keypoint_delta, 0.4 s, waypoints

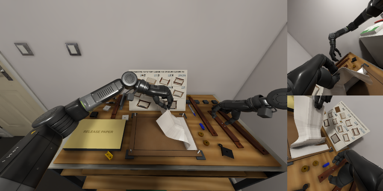R 395 386 326, 0 100 0, -57 0 82, 40, tips 15 19 125, 24 74 126, 7 75 125, -10 40 66, -22 39 60. L 119 316 344, 49 87 -7, -86 50 12, 0, tips 15 -35 123, 22 -46 123, 6 -43 123, -10 -43 56, -22 -41 51. Base. Head 0 30. Camera 531, 0 59 81, 100 0 0

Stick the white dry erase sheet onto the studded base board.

R500500500503500496498500504t500500500i500500500m500500500r500500500l500500500 L465535500500501500500501500t502469485i496514492m497518486r500500500l500500500 B500500500 E499500
